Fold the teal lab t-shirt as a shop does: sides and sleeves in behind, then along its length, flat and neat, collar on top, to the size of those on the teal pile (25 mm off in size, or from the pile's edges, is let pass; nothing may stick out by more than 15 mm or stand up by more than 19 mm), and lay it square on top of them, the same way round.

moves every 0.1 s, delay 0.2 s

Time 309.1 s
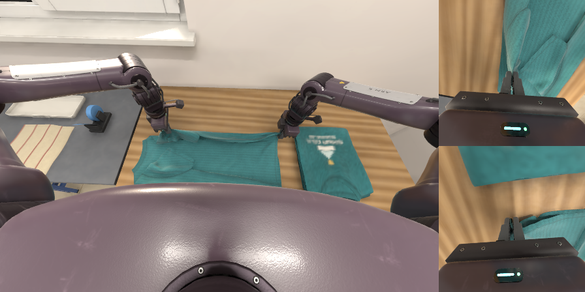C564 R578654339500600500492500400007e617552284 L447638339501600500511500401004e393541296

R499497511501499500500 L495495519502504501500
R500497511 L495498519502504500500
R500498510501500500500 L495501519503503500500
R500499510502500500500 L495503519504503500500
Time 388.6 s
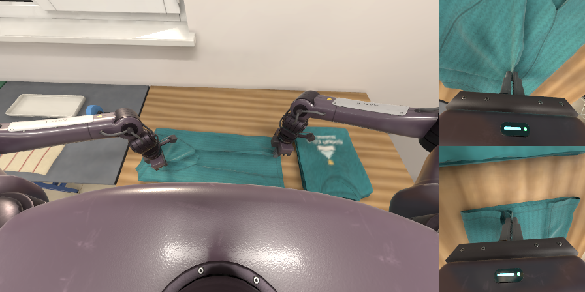C564 R569660316499599483492483402003e617556283 L441659307500600500543500410003e381556279

hold
hold
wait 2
R500499499500500500510 L500498498
R500499499500500500514 L501497497500501500500
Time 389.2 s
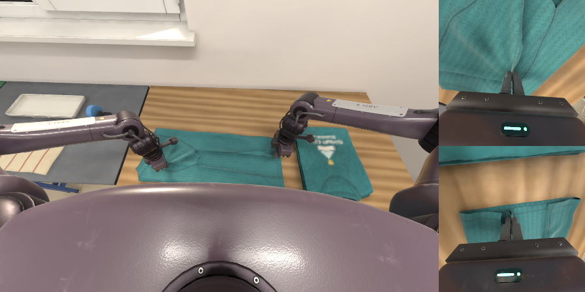C564 R569661315499599483492483402003e617556283 L441661306500600500542500409003e382556279

L501497496
L501496496
R500500499 L501496496
R500501499501500500500 L501496496500501499500
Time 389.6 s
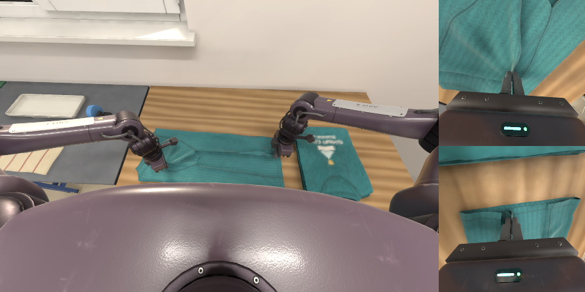C564 R569661315499599483492483402009e617556283 L442660305500600500541500409003e381556279

R500501498 L501497497
R500500496501500500500 L501497497501501500506
R500501494502500500500
R500501492 L500499498500500500519
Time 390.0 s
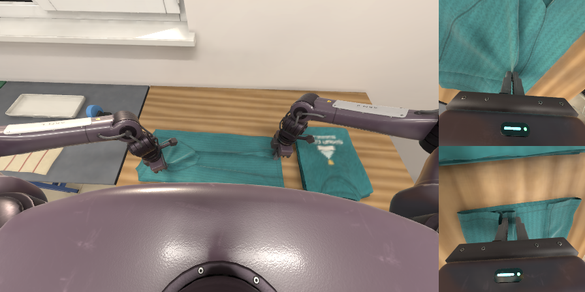C564 R569661314499599484492484402017e617556283 L442658304501600500540500408003e381556278

R499501490501500500500 L501499499
R499500489501500500500 L501499499500500500532
R500500489502500500500
R500500489 L500499499500500500518
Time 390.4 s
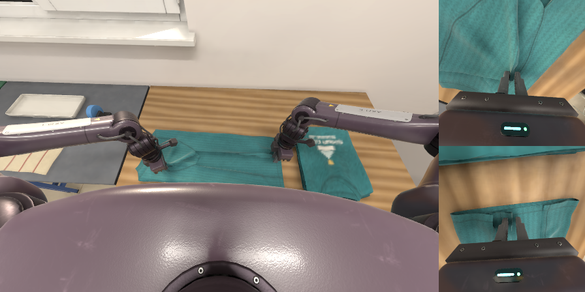C564 R569662311499599486493486401017e619556280 L442658304501600500540500408019e381555278

R500500490501500500500e502497498
R499498491501500500500 L500499499
R500489494 L500496499
R500482496501500500500 L500492499
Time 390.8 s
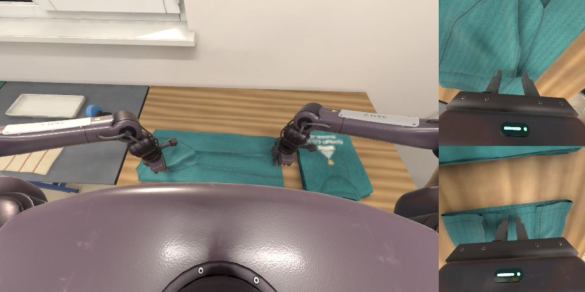C564 R569662307499599488493488401017e621556278 L442658304500600500540500408044e381555278

R500484498502500500500 L500488499
R501489500502500500504 L499484500
R503489502502500500500 L499482501
R503485502502500500507 L498481502e499491499
